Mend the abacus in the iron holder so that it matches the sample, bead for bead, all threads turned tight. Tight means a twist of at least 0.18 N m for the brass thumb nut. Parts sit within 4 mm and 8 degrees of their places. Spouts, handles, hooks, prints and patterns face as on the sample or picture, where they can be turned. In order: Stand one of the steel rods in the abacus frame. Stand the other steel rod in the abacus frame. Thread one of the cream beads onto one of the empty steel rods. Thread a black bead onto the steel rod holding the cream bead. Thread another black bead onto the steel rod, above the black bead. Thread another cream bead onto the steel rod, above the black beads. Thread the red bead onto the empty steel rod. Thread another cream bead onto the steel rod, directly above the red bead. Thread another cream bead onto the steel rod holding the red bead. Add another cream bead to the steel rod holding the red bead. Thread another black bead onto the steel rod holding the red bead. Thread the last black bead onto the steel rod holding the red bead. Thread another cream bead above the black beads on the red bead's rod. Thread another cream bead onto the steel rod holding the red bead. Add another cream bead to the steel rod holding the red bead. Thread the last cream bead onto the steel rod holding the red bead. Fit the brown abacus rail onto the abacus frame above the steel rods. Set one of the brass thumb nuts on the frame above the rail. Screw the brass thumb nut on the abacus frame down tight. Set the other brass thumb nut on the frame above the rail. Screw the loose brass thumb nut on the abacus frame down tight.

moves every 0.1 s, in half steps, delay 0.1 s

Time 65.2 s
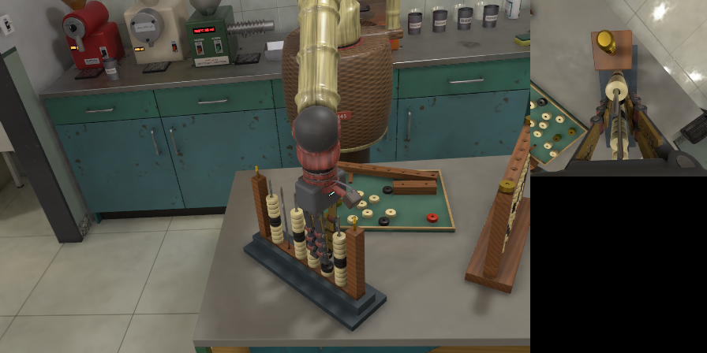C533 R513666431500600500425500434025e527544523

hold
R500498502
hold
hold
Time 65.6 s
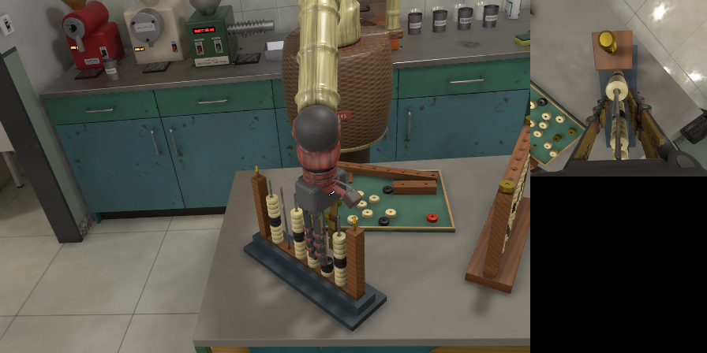C533 R513666431500600500425500434034e527544523

hold
hold
R500496504
R500494504
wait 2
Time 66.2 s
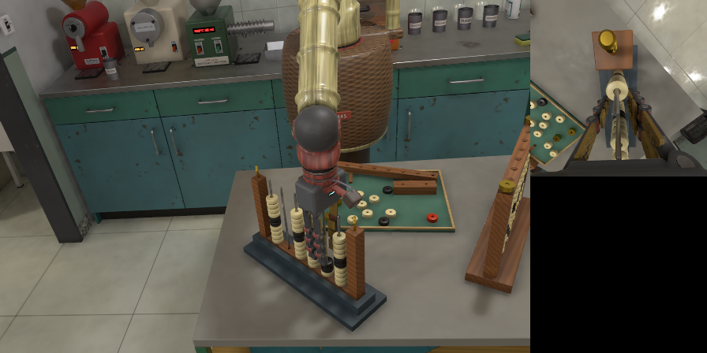C533 R513666431500600500425500434034e527544523

R500496504
hold
R500492504
R500468504
R500436502
R500406502
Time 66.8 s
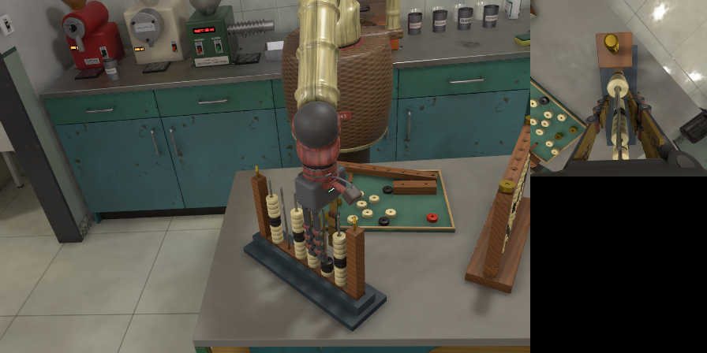C533 R513662431500600500425500434034e527542523

R501394506
R500388504
R501392508
R505414533
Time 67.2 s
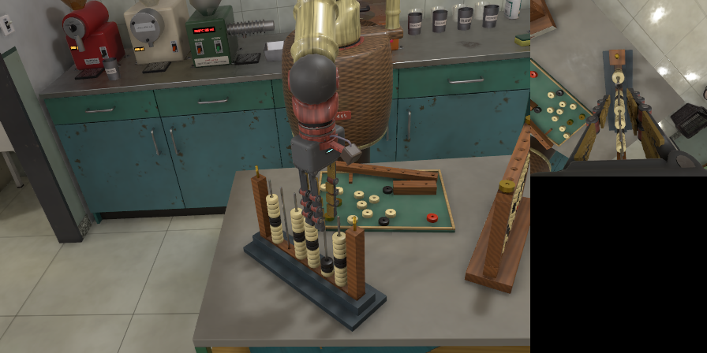C533 R513638432499600499425499434034e528526529

R510440563
R514474592
R517498604
R519524606
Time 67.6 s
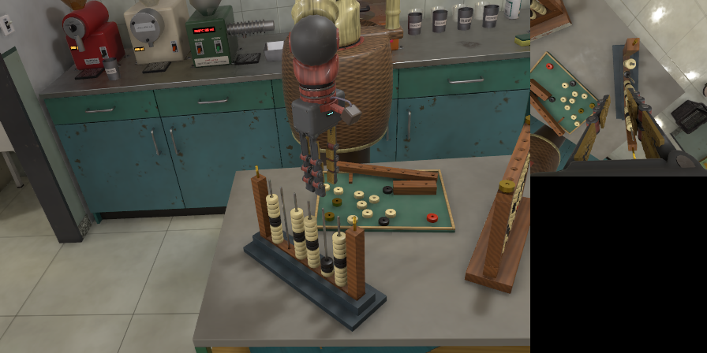C533 R516631445499600499425499434034e530513537

R517538600
R516552596
R514558590
R514562590
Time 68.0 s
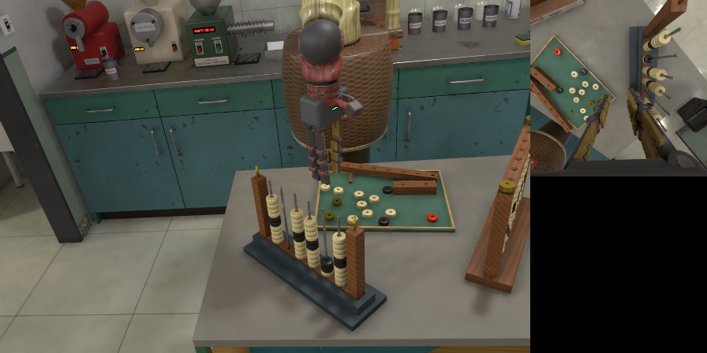C533 R520642468500600499425499434034e532504548

R514560590
R514560590
R512560587
R512564587
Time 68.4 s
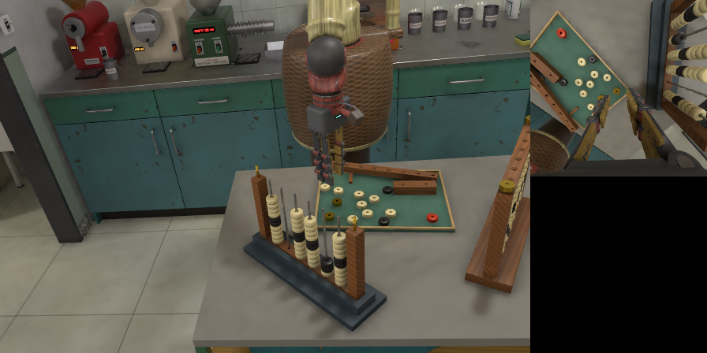C533 R524656486500600499425499434034e533503551

R514562588
R514562590
R512560585
R511556581
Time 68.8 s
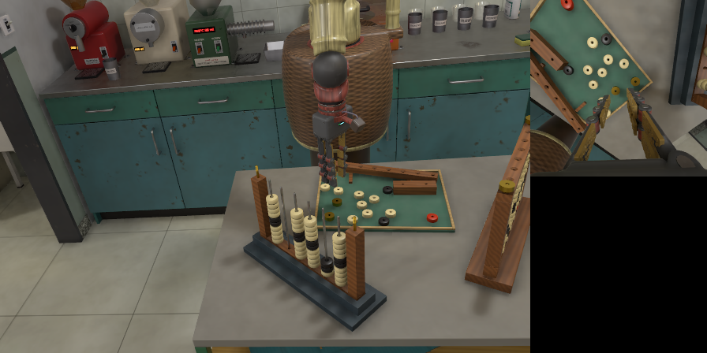C533 R527668501500600500425499434034e533505551

R512550571
R509538555
R505524539
R502510518
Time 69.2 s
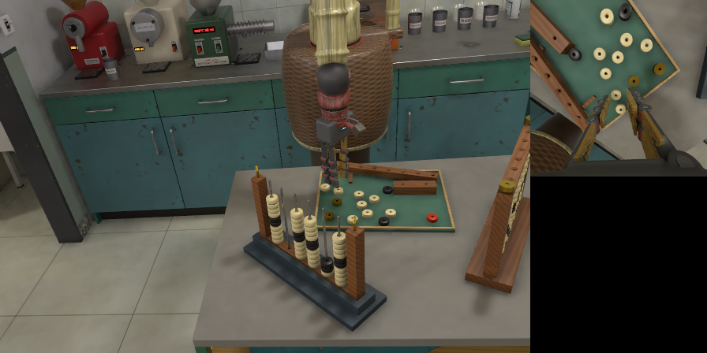C533 R529678515500600500425500434034e534510550

hold
hold
R498496502
hold
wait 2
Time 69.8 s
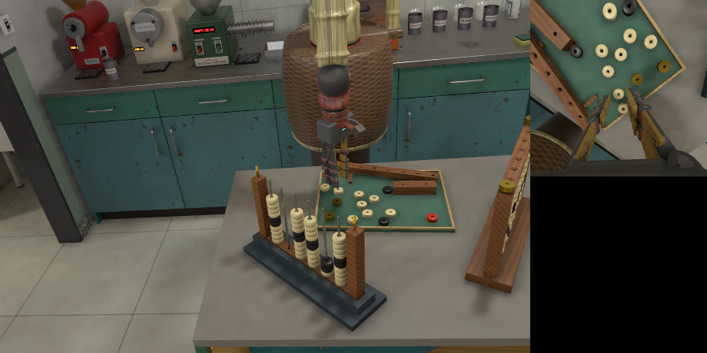C533 R529679515500600500425500434034e534510550

R498498502
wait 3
R498512502500498500500
R498526504500496500500
R498530504
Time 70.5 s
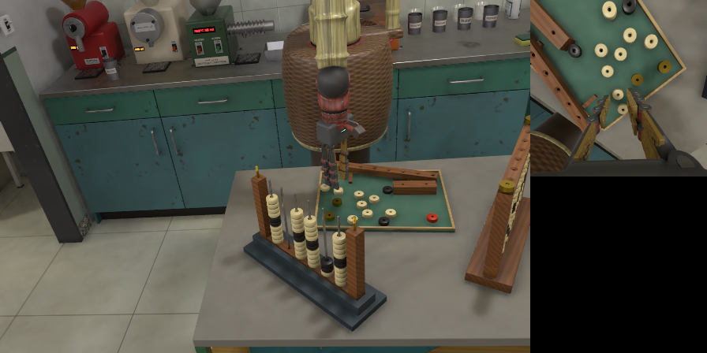C533 R529681516500600500426500433034e534511549

R498524500
R500522502
R500518504500500500485
R500510504500504500500
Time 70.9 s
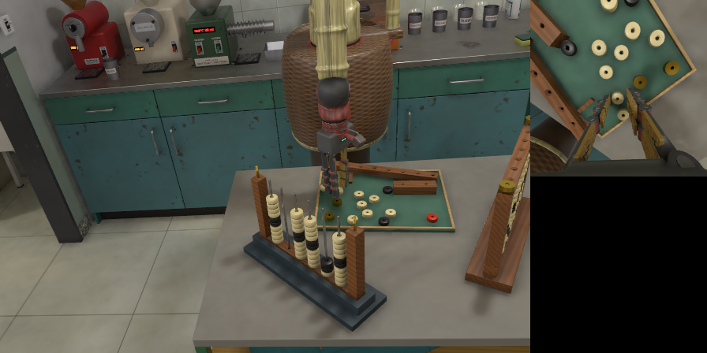C533 R529687516500600500426500432034e533517545

R500502502498508500500
hold
hold
hold
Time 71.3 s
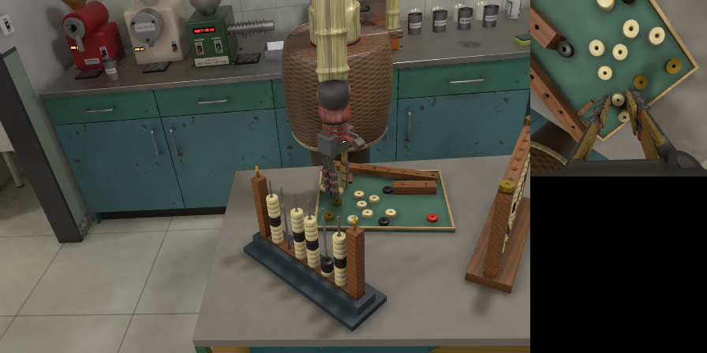C533 R529688516500600500424500435030e533518545

hold
hold
hold
R496466496500500500493
R495434484500500500504
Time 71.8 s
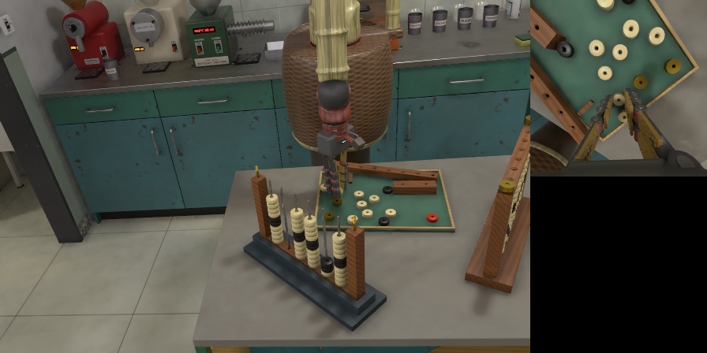C533 R529688516500600500424500435024e533516546

R490414457
R486416436
R483418418
R482422410
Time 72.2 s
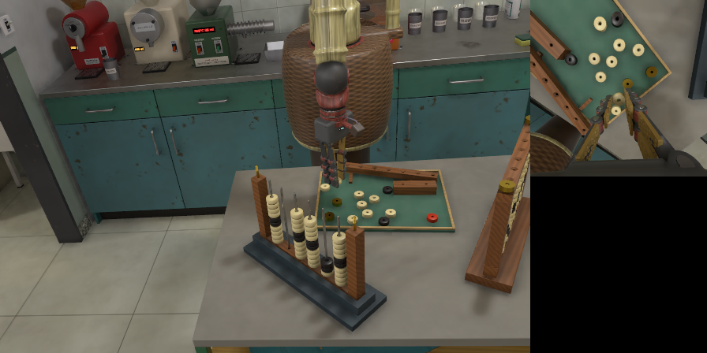C533 R527671506500600499424499435024e533506551

R482426408
R482428410500498500500
R482430410
R480432408
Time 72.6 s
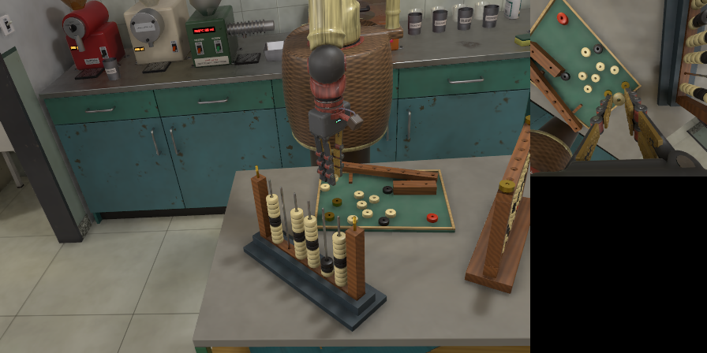C533 R523656486500600500425500434024e532503550

R480434406
R480436404
R481438402
R481440402
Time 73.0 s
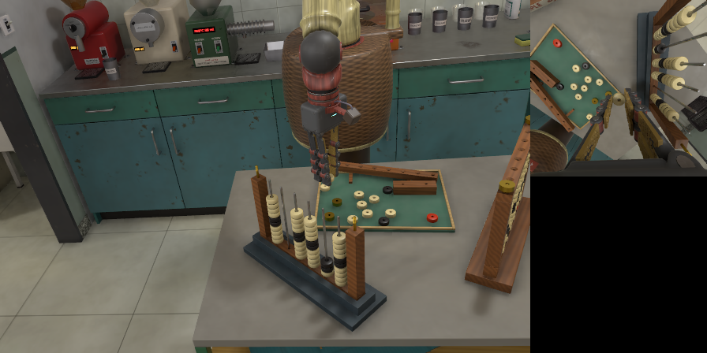C533 R519644469500600500425500434024e531505547

R481440402498498500500
R481442402
R482446408
R483452416
